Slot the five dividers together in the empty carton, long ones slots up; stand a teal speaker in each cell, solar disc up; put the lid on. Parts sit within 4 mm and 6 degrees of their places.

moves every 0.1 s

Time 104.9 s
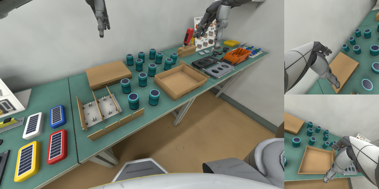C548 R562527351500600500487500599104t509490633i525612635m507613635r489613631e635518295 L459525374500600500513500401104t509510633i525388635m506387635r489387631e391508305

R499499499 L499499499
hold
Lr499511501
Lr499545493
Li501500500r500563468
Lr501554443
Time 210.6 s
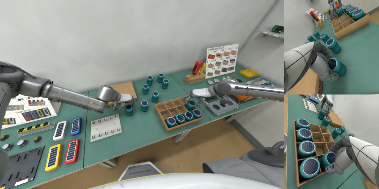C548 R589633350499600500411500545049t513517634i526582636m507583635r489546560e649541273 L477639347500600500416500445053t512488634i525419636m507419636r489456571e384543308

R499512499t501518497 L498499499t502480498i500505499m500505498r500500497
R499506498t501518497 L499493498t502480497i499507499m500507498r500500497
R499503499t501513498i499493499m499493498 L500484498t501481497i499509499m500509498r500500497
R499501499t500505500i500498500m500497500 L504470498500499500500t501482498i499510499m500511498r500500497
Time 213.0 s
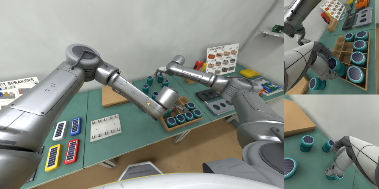C548 R537626412500600498443501582067t512509634i525592636m507593636r489543571e607571323 L542620335500600500455500411050t513484634i526419636m507419636r489453560e447539326

R466501537502509499500 Lt501481497
R468503535502509499500 Lt501481497
R470505532502508500500 Lt501481497
R479507523502506500500 Lt501481497
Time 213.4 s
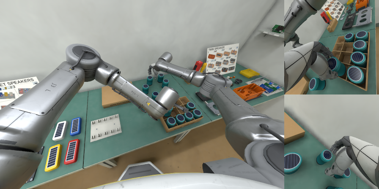C548 R523628428499600499454501589067t512509634i525592636m507593636r489543571e585573332 L542621335500600500455500411050t513484634i526419636m507419636r489453560e448539326

R488507512501504499500 Lt501481497
R495504504 Lt501481497
R499502500 Lt501481497
Lt501481497
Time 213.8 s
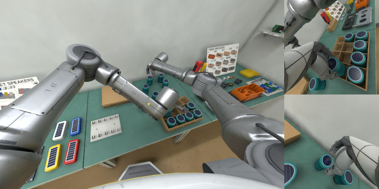C548 R520630432500600499457501590067t512509634i525592636m507593636r489543571e578574334 L543621335500600500455500411050t513484634i526419636m507419636r489453560e448539326

R500499498501500500500 Lt501481497
R499499498 Lt501481497
Lt502481497
Lt502481497
Lt502481497
L498498499t502481497
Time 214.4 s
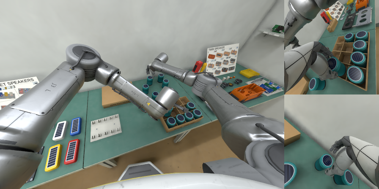C548 R520630432500600500457500590067t512509634i525592636m507593636r489543571e579574334 L542621335500600500455500411050t513484634i526419636m507419636r489453560e448539326

R499498498 Lt502481497
Lt502481497
Lt502481497
Lt502481497
Lt502481497
R499501499 L499499499t502481497
